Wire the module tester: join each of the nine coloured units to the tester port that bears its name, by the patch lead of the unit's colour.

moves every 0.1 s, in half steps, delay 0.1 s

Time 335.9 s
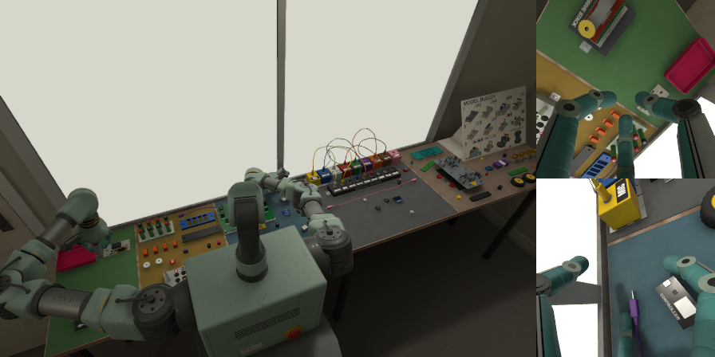C542 R514761529558564550480571433096t500444647i549528646m452528647e530705452 L350723411483599500402483498026t500521647i518490646m482490647e346670342

R504498498
hold
hold
hold
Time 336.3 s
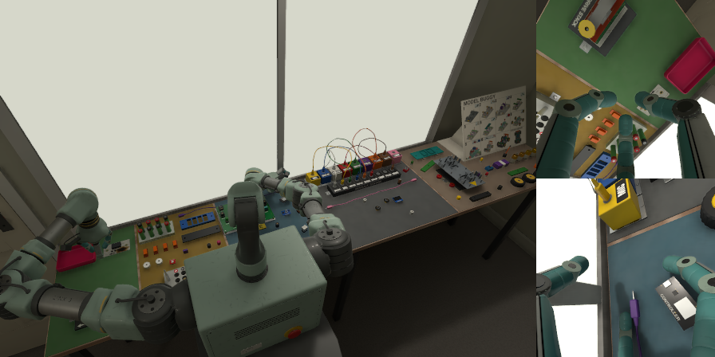C542 R514761529558564550480571433096t500444647i549528646m452528647e530705452 L350723411483599500402483498026t500521647i518490646m482490647e346670342

R502488497t500508500i492496500m507496500
R501480498t500511500i489494500m510494500
R503468499t500510500i489494500m510494500
R503460499t500511500i490494500m510494500
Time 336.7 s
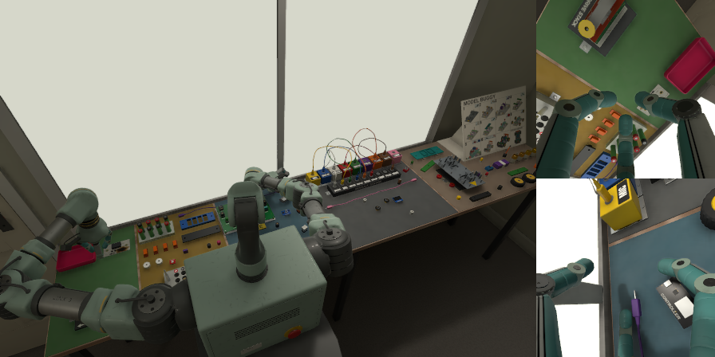C542 R514760529558564550480571433080t500452647i541524647m458524647e530704452 L350723411483599500402483498026t500521647i518490646m482490647e346670342

R500456500501500503500t500511500i490494500m510494500
R498456499500502504500t500512500i490494500m510494500
R495468497499508509500t500513500i490494500m510494500
R490482494500512512500t500513500i490494500m510494500
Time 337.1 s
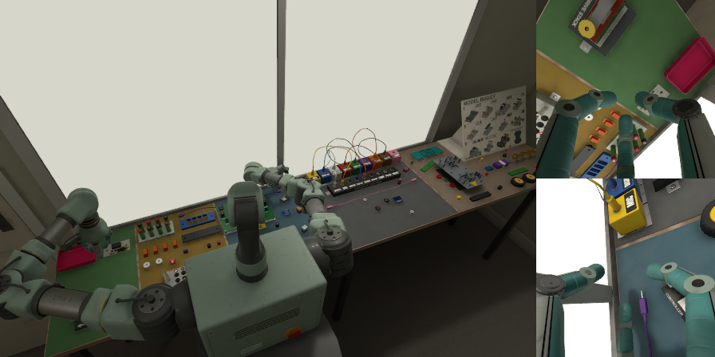C542 R514753530558565550478571433054t500465647i530517647m469518647e532702454 L350723411483599500402483498026t500521647i518490646m482490647e346670342

R485496491500518516500t500512500i490494500m510494500
R478504489501520522500t500506500i495497500m504497500
R477508488500524523500t500504500i495497500m505497500
R475510487501524526500t500503499i497498499m503498499
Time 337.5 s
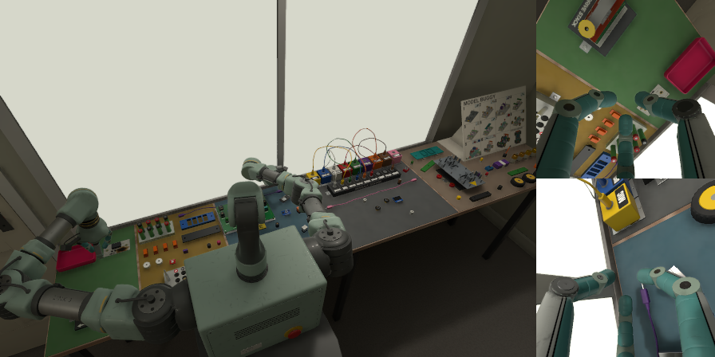C542 R510753529556570545465568436032t500478647i521512647m478512647e529701454 L350723411483599500402483498026t500521647i518490646m482490647e346670342

R477512488501526526500t500507497i492495496m509495496
R475512487501524526500t500500499i499499500m502499500
R477510488501524526500t500498501
R478510487502522524500
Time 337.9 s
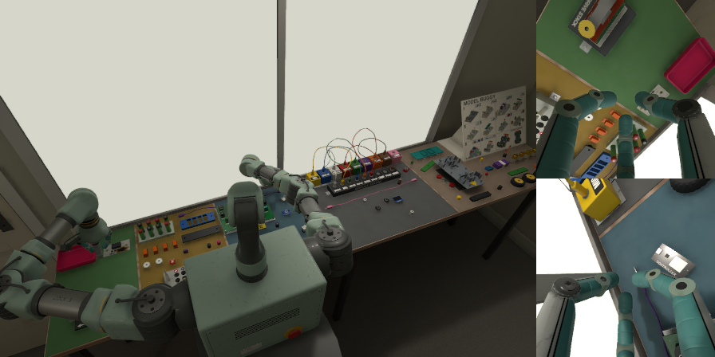C542 R506755527551578537447562442022t500481645i516509645m483509645e524700454 L350723411483599500402483498026t500521647i518490646m482490647e346670342

R481508489501520522500i501501501
R486508489500518519500
R491504492499514513500
R492502493501510510500
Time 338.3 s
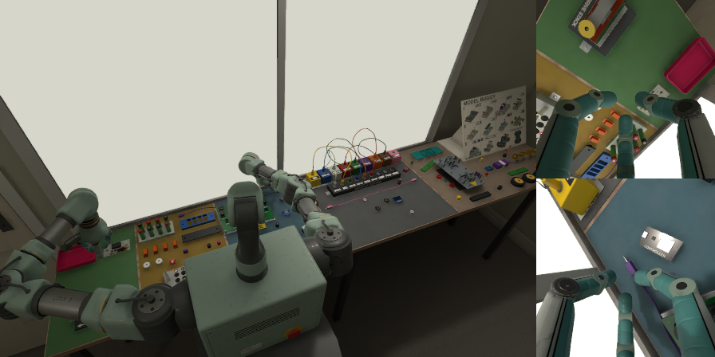C542 R502758526545583532434555449026t500479647i518510647m482510647e522699453 L350723411483599500402483498026t500521647i518490646m482490647e346670342

hold
R501498494501502503500
hold
hold
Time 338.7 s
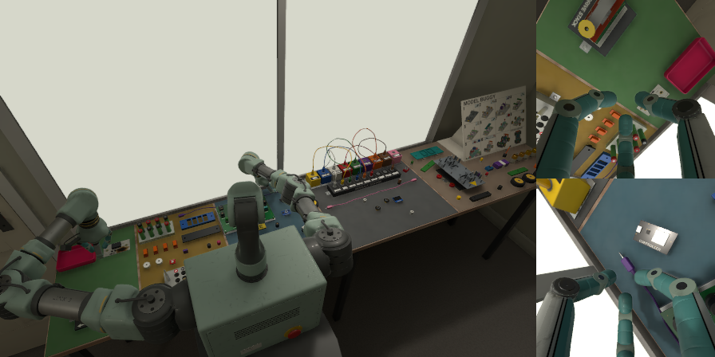C542 R501758525544585531431553452026t500479647i518510647m482510647e521699453 L350723411483599500402483498026t500521647i518490646m482490647e346670342

hold
R509504501502500497500
R516512505505500491500
R523522512511500486500
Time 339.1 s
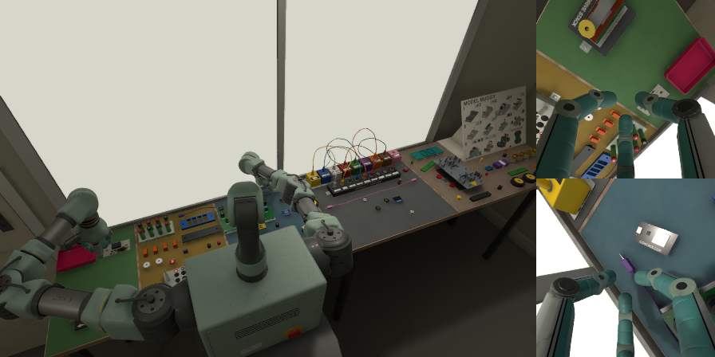C542 R502759526544584531431554452026t500479647i518510647m482510647e521699453 L350723411483598500402483498026t500521647i518490646m482490647e346670342

R528528515514500481500
R526530516513500482500
R522530511510500487500
R516528505
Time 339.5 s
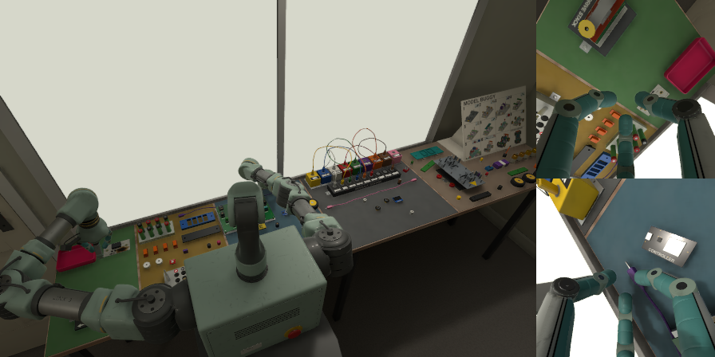C542 R505763529552577536437564456026t500479647i518510647m482510647e516701451 L350723411483598500402483498026t500521647i518490646m482490647e346670342

R513526498
R509522489
R505516484
R505510484
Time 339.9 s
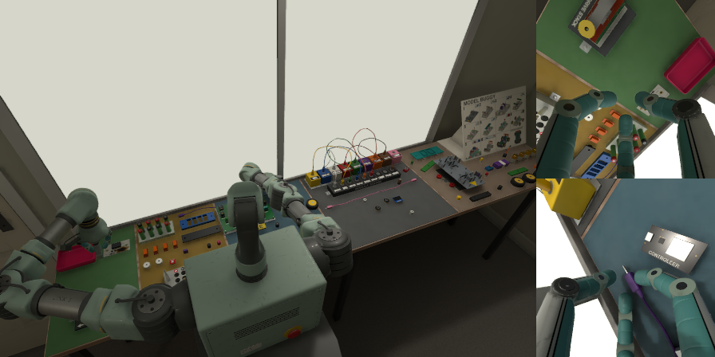C542 R507768530554576537438565457026t500479647i518510646m482510646e510702449 L350723411483599500402483498026t500521647i518490646m482490647e346670342

hold
Ri501503501m501503501
Ri502504501m501504501
Rt500505500i498501501m504502501
Rt500506500i497500501m509498501
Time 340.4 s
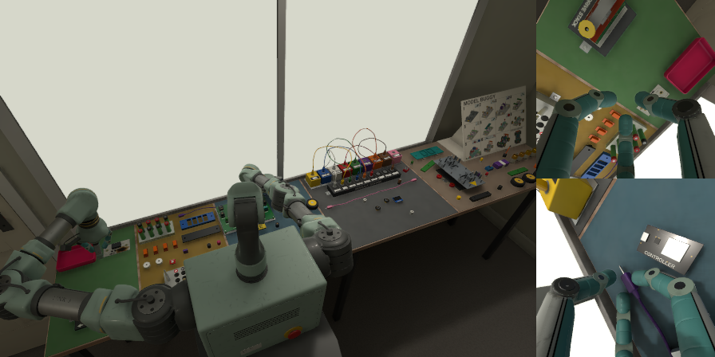C542 R507769529554575538438566457024t500479647i517508646m482507646e512703449 L350723411483599500402483498026t500521647i518490646m482490647e346670342

R506504490t500506500m505501501
Rt500506500i496500501m506500500
Rt500506500i496500501m504500500
Rt500501499i499502500m502502499
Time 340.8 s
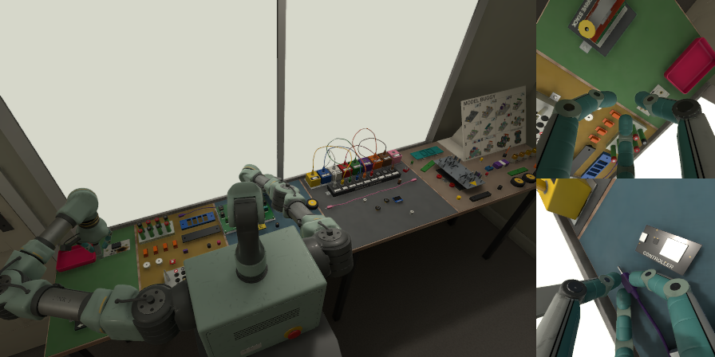C542 R507769529554575538438566457012t500486647i513505646m487504647e512703449 L350723411483599500402483498026t500521647i518490646m482490647e346670342

Rt500503498i495500498m507499497
Rt500506496i490497495m512496494
Rt500511494i485495492m516494491
R504498493500500500500t500510494i484494491m517493490
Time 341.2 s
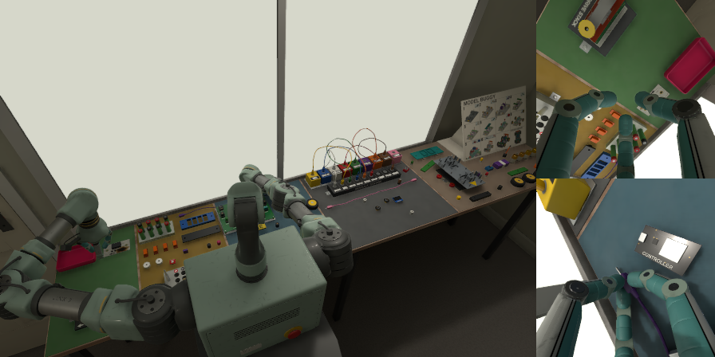C542 R507769529554576538438566457007t500490645i512504645m489503646e512703449 L350723411483599500402483498026t500521647i518490646m482490647e346670342

Ri483494490m517493490
Rt500507496
Rt500506497m517494490
hold
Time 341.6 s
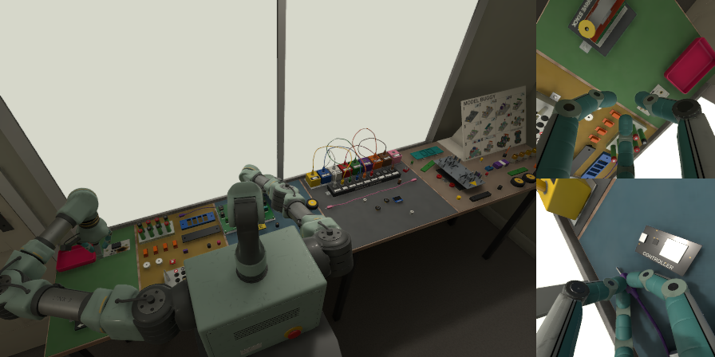C542 R507769529554575538438566457004t500493643i512503645m490502645e511703449 L350723411483599500402483498026t500521647i518490646m482490647e346670342

Ri483495490
R503488490498500503500
R503474490496500507500
R501456491492500509500i482495490m518495490
R502442492491500511500t500504498
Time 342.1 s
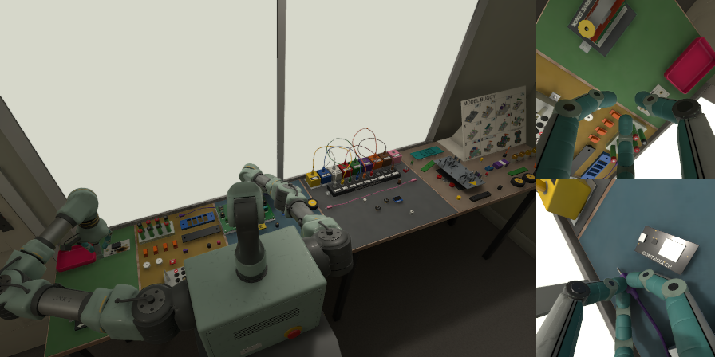C542 R506768528553577537437564456004t500493643i512503645m490503645e514703450 L350723411483599500402483498026t500521647i518490646m482490647e346670342

R501442491491500511500m519495489
R501450491494500510500e528474515
R501466494496500507500e513480510
Ri481496489
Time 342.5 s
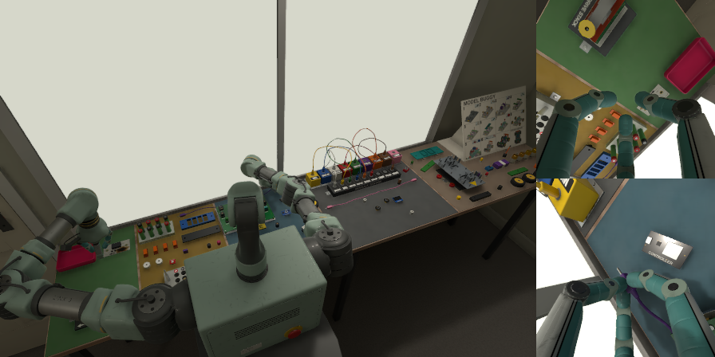C542 R506760527548581534434559453004t500493643i512503645m490503645e521701453 L350723411483598500402483498026t500521647i518490646m482490647e346670342

Rm519495489
R503496495499500502500
Rt500503499
Rm520496489
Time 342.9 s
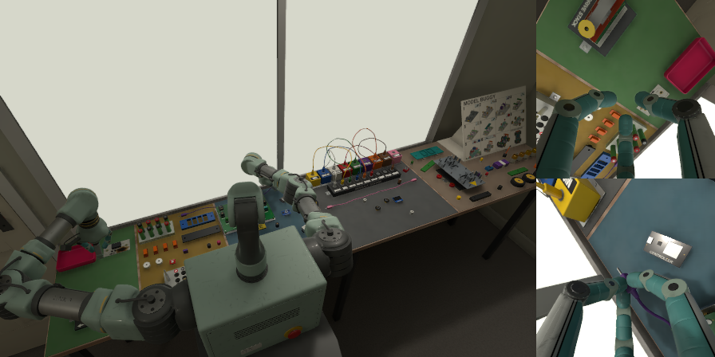C542 R506758528547582533433557453004t500493643i512503645m490503645e523699454 L350723411483599500402483498026t500521647i518490646m482490647e346671342

hold
R503492495
R500484496i481497489
R497472493
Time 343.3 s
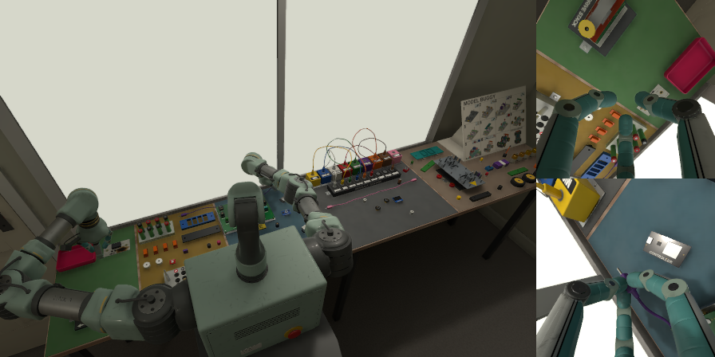C542 R506758527547582533433557453004t500494643i512503645m490503645e523699454 L350723411483598500402483498026t500521647i518490646m482490647e346671342

R494464494i480497489
R491454492500498500500t500502499
R487446490503494499500
R484434488503488499500
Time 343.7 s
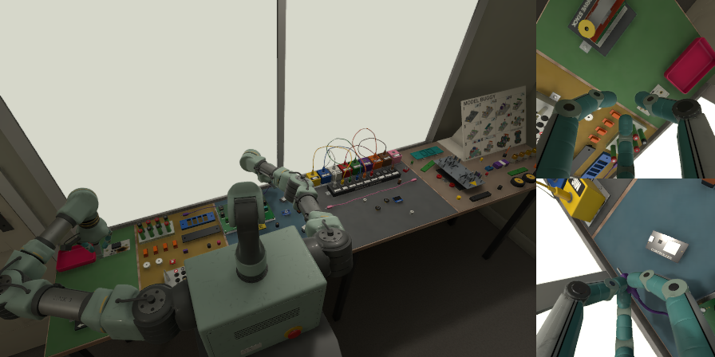C542 R504753527547582533433557453004t500494643i512504645m490503645e524698454 L350723411483599500402483498026t500521647i518490646m482490647e346671342

R481426486505480499500m520496488
R474416484507474500500
R471408482510468499500
R463398480510466499500t500501500
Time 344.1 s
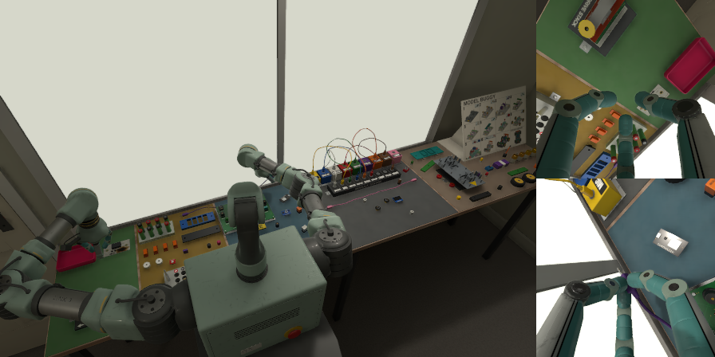C542 R500741526543580541439559447004t500494643i512504645m490503645e528696456 L350723411483599500402483498026t500521647i518490646m482490647e346671342

R457388479510464499500
R451382477510462499500
R446378474510462499500
R439376473511462497500
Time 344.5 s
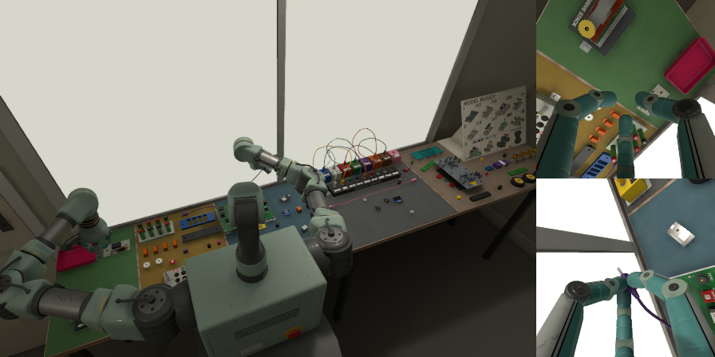C542 R492723523534577554451563440004t500494644i512504645m490503645e533691457 L350723411483599500402483498026t500521647i518490646m482490647e346671342

R434376470511464497500t500501500m521496488
R428378468511464497500
R422382467510464499500
R416388465510462499500t501500500i480497489
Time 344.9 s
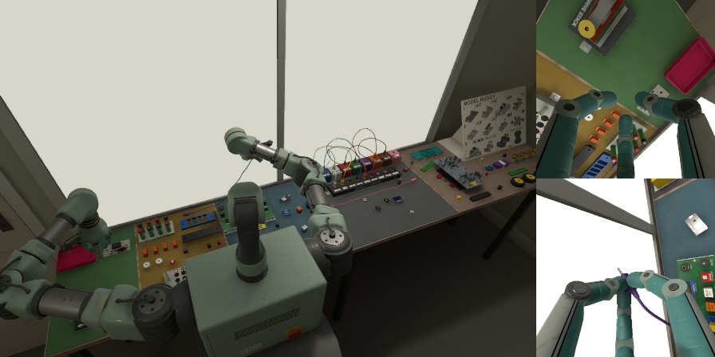C542 R481703519523573564466568435004t500494644i512504645m490503645e532683459 L350723411483599500402483498026t500521647i518490646m482490647e346671342

R411394462510462499500
R406400459510462499500
R401404459510462499500
R398410457512462500500i479497488
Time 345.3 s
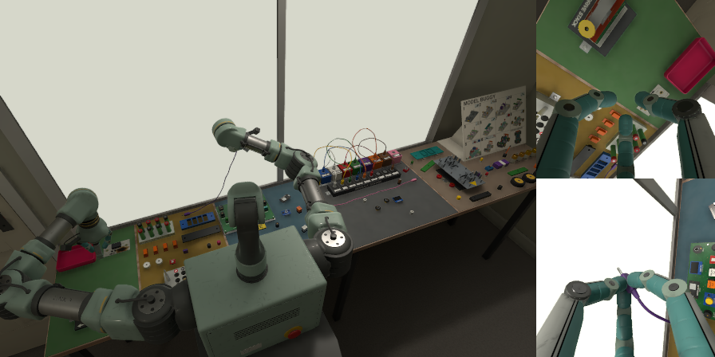C542 R465686514509569571480571433004t500493644i512504645m490503645e525674459 L350723411483599500402483498026t500521647i518490646m482490647e346671342

R393418456513460498500
R391426455513460498500
R390432454513458498500
R388438453512460500500m521497487
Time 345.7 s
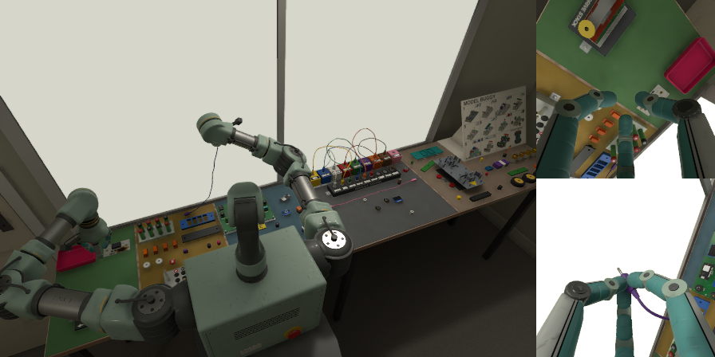C542 R446673507493565576496576435004t500493644i512504645m490503645e515667457 L350723411483599500402483498026t500521647i518490646m482490647e346671342

R388444453512460500500
R390446454510462499500
R391444455510462499500t500499500
R398442457510464499500i479498488
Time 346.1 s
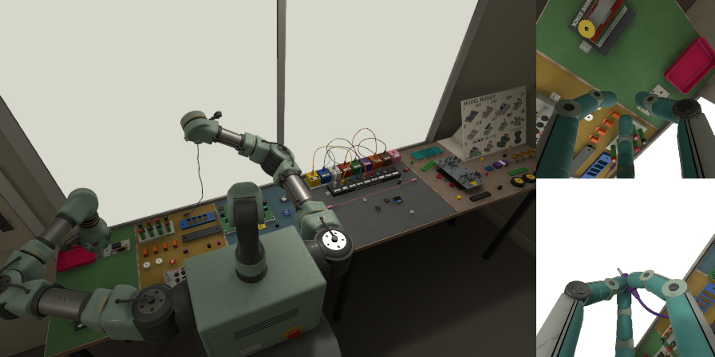C542 R427664500476560576511580440004t500493644i512504645m490504645e504662453 L350723411483598500402483498026t500521647i518490646m482490647e346671342

R407438457510466499500
R416436456510468499500
R427432454510468499500
R438432448509470501500
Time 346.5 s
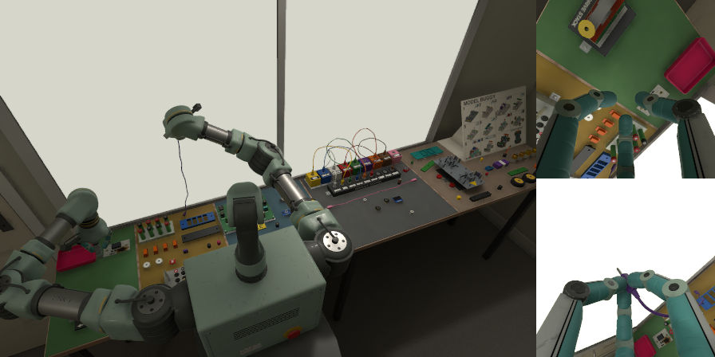C542 R410655494463557573522582448004t500493643i512504645m490504645e495656448 L350723411483599500402483498026t500521647i518490646m482490647e346671342

R449430441509474501500
R462430435506482501500
R471430429504486500500i479497488
R484430427503490499500
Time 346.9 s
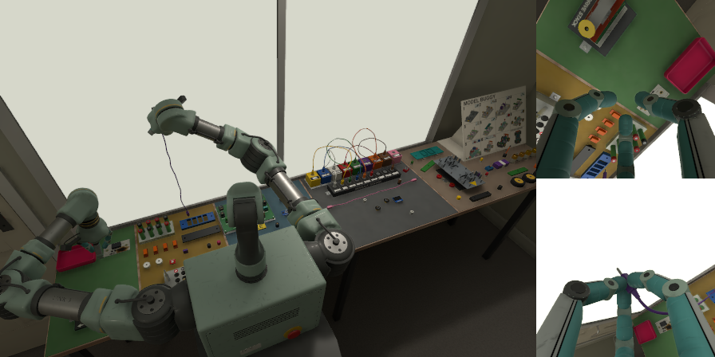C542 R401644485453554570529584455004t500493643i512504645m490504645e490649444 L350723411483598500402483498026t500521647i518490646m482490647e346670342

R493430423
R504430423
R512434423
R518442424
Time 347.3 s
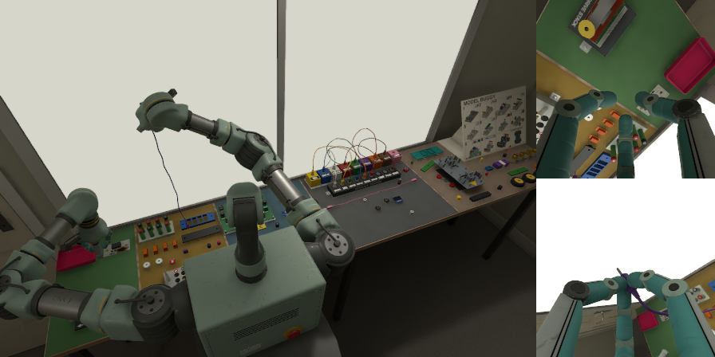C542 R399633472451553569531585457004t500493643i512504645m490504645e487641439 L350723411483599500402483498026t500521647i518490646m482490647e346670343

R520450425
R520460428
R520468433
R519476434
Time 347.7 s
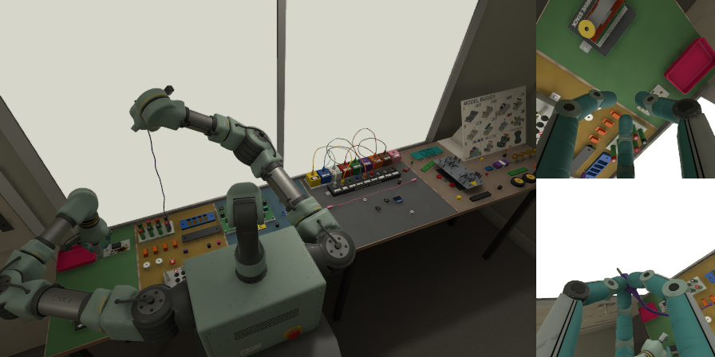C542 R401625461451553569531585457004t500493643i512504645m490504645e486634436 L350723411483599500402483498026t500521647i518490646m482490647e346670343

R520478433
R518482443
hold
R510494483
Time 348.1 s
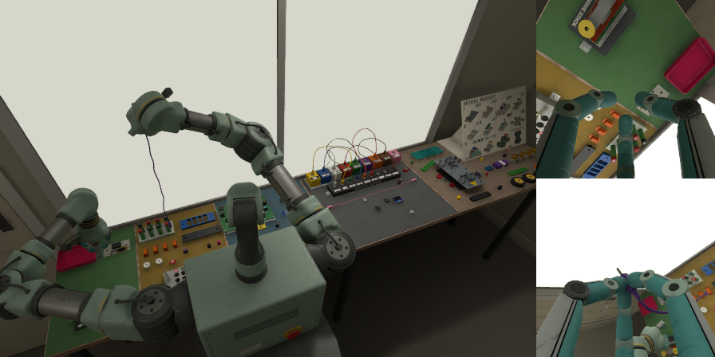C542 R404622451451553569531585457004t500493643i512504645m490504645e487629433 L350723411483599500402483498026t500521647i518490646m482490647e346671343

hold
hold
hold
hold
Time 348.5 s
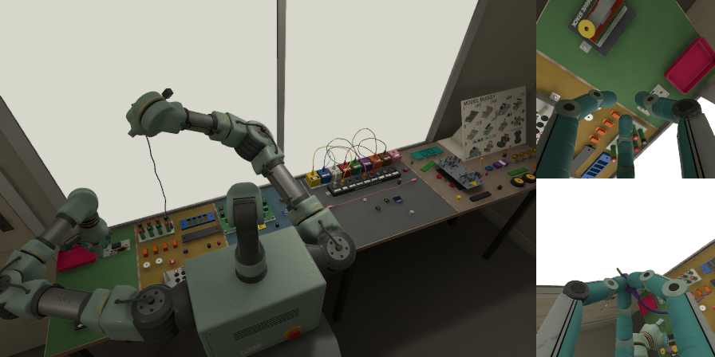C542 R404622450451553569531585457004t500493643i512504645m490504645e488628433 L350723411483599500402483498026t500521647i518490646m482490647e346671343

R504496498
hold
hold
hold
